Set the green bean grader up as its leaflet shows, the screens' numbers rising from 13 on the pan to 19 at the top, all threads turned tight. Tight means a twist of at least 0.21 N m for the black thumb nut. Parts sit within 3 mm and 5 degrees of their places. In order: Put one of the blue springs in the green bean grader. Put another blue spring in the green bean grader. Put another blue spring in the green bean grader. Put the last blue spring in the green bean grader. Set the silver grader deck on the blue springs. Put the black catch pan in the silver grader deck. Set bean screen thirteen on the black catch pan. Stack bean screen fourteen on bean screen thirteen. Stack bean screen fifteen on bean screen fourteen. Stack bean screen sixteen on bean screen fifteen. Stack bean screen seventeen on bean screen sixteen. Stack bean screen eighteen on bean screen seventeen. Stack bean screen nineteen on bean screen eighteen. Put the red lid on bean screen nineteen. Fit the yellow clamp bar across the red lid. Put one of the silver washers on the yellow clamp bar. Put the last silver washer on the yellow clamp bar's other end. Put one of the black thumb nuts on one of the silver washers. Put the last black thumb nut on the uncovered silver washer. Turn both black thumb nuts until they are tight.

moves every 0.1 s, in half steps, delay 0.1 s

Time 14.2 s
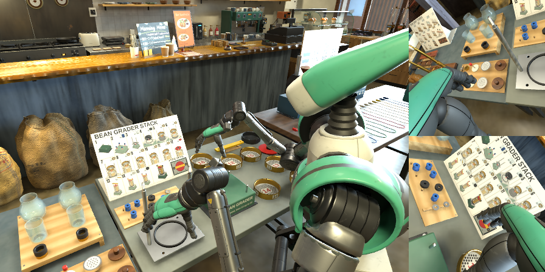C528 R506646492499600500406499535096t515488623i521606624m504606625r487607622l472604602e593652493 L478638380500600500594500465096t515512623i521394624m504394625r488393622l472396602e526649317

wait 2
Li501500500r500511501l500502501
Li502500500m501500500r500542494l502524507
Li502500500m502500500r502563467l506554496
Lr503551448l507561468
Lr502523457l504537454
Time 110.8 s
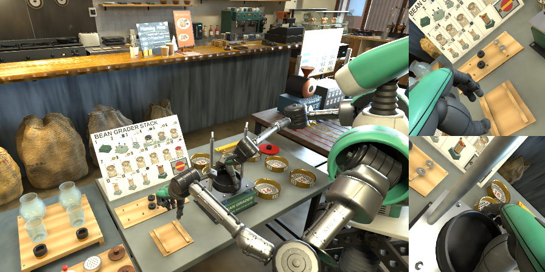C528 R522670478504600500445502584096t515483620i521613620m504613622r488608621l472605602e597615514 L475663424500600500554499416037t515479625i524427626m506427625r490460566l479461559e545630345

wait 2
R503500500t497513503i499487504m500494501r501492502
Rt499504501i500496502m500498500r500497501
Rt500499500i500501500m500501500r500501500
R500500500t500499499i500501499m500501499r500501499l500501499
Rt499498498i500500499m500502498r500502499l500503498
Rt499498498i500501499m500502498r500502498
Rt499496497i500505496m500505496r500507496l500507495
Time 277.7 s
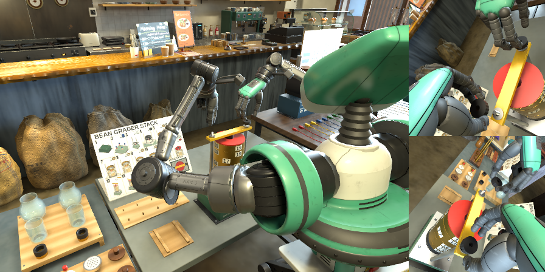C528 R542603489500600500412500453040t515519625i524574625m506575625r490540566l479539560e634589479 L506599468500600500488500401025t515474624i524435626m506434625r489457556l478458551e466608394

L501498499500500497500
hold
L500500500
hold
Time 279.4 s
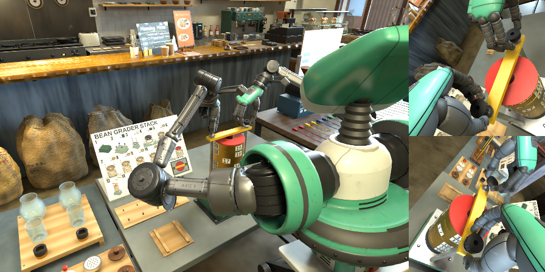C528 R540610490500600500412500453037t515521624i524573625m506573625r490540566l479539560e633592479 L507607467499600500488500401025t515474624i524435626m506434625r489457556l478458551e464610390

L500510500
L500512500
L500510500
L499506499
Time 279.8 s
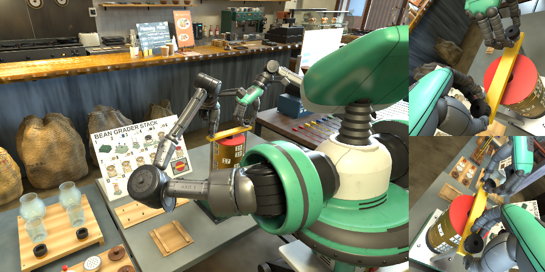C528 R540610490500600500412500453037t515521624i524573625m506573625r490540566l479539560e633592479 L507609467499600500488500401025t515474624i524435626m506434625r489457556l478458551e464611388

hold
hold
hold
Rt500503500i500498500m500498500
Rt500505500i500495500m500496500 Lt501487497
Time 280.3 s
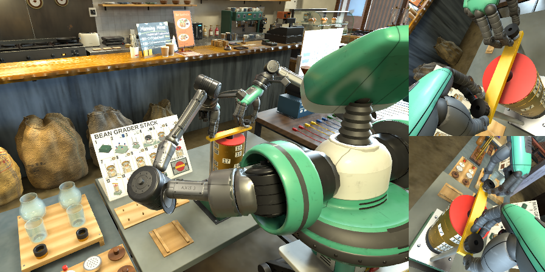C528 R540610490500600500412500453037t515521624i524573625m506573625r490540566l479539560e633592479 L507610467499600500488500401025t515474624i524435626m506434625r489457556l478458551e464612388

Rt500505500m500496500 Li498508498m500506498
Rt500504500i500495500m500496500
Rt500503499i500499500m500499500 Lt501488497
Rt500507498i500498499m500498499r500500498l500501498
R499500499500506500500t501511497i499496499m500497499r500500497l501500497 L500502500500504500500
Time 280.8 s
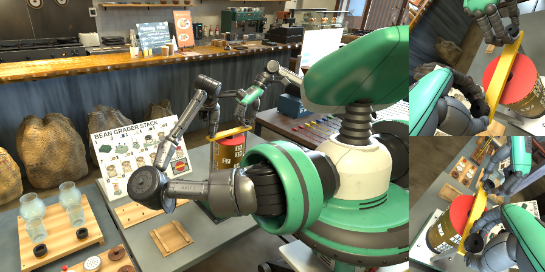C528 R540610490500600500412500453028t515525625i524568625m506568625r490540566l479539560e633592479 L507610467499600500488500401025t515474624i524435626m506434625r489457556l478458551e464612388

R499500499500538500500l501501497 L500502500500528500500
R499498499500574500500t501511498i499495499m500496499r500500497l501501497e554486497 L499500499500556500500
R499498499500592500500r500500497 L499500499500570500500
R499498499500596500500l500500498 L500502500500574500500
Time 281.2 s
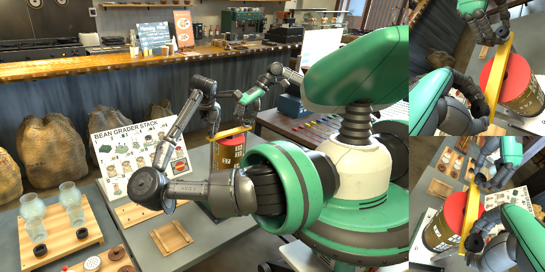C528 R540610490500600500403500478026t515526624i523567625m506567625r490540563l479540556e639591479 L507610467498600500469500405025t515475624i524435626m506435625r489457556l478458551e464612387

R499498499500598500500r500500497l500500498 L500502500500574500500
R497498500499598501500l500500498 L500500500499574499500
R497498500500598500500e483458497 L500502500497572500500
R497500500499598499500t502508498i500497499m500497499r500500498l500500499 L500502500499572501500t500491499i499505499m500504499
